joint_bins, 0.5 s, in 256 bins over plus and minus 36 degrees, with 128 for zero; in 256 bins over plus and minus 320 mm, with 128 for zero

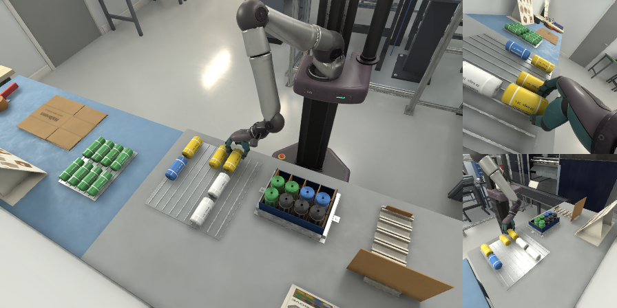R joints 49 57 33 118 66 -65 -10, 427 -256 46, 20 -15 -97, -11 -99 13, 41, tips 15 19 124, 24 75 125, 7 75 125, -9 41 57, -21 40 52. Torso joints 755. Base. Camera 1073 85 955, -55 -31 -78, -37 92 -11

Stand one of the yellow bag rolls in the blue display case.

76 122 109 150 101 75 97 70 128 128 128 128 128 128 128 128 128 128 128 128 128 129 127 128 128 128 128
